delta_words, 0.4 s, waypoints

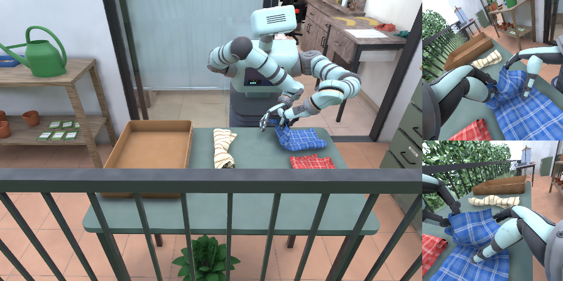R 246 597 893, 3 56 -83, -100 0 -3, 81, tips 12 -11 103, 18 89 104, 3 90 105. L 277 557 844, -1 96 29, 100 0 3, 0, tips 11 -42 101, 19 -47 105, 3 -48 105. Base. Camera 1468, -1 59 81, 100 2 0

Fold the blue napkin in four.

R right 0 tipaway 0t500500500i500500500m500500500 L left 1 away 1t505479488i497519491m502509495 B500500500
